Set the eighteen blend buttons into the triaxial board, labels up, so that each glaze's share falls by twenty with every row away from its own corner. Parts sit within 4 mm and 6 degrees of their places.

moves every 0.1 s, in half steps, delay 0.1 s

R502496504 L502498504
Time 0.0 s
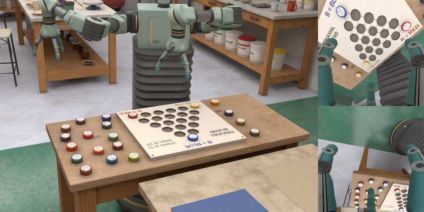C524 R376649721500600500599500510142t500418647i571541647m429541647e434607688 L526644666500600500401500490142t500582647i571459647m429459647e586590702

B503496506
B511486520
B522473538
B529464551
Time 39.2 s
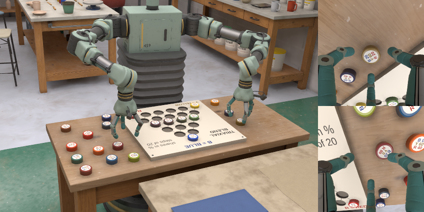C524 R474696614500600501403500525079t500453646i541524647m459523647e423616659 L605700674500600500512500401078t500547646i541476646m459477646e630630739

R476524479
hold
hold
hold
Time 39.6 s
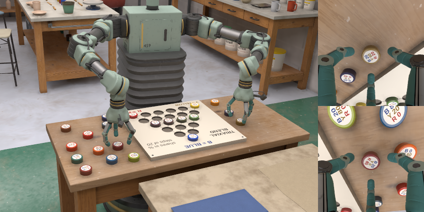C524 R468700608500600500404500527079t500453646i541524647m459523647e424620659 L605700674500600500512500401078t500547646i541476646m459477646e630630739

hold
hold
hold
R501496502
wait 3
R500516504t500504500i496498500m504498500
R500532504t500512500i490494500m510494500
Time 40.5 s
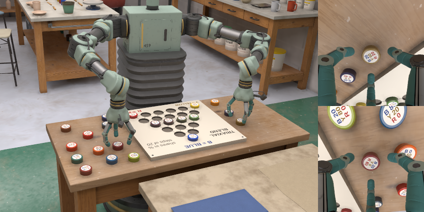C524 R468701608500600500404500527077t500453646i540523647m460523647e424620659 L605700674500600500512500401078t500547646i541476646m459477646e630630739

R500534504t500512500i490494500m510494500
Rt500512500i490494500m510494500
Rt500511500i490494500m510494500
R499500503t500504499i494497498m506497498
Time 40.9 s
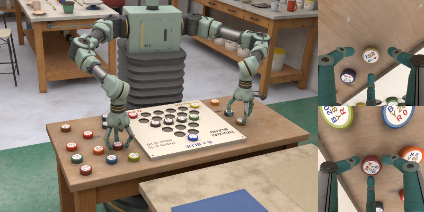C524 R469705608500600500404500527048t500469647i528516647m472516647e425623659 L605700674500600500512500401078t500547646i541476646m459477646e630630739

Rt500502500i498499500m502499500
R499496503t500503499i496498499m503498499
R499488503t500510497i489493496m511494496
R499478503t500515495i482489492m518490492
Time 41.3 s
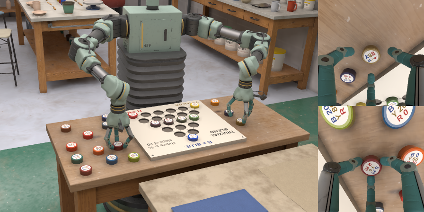C524 R469705608500600500404500527042t500472646i525515646m475514646e425623659 L605700674500600500512500401078t500547646i541476646m459477646e630630739

R500466509500494500500t500515494i481489491m519489491
R504456516500484500500m518489492
R509452531500468500500
R516450544500452500500t500514495
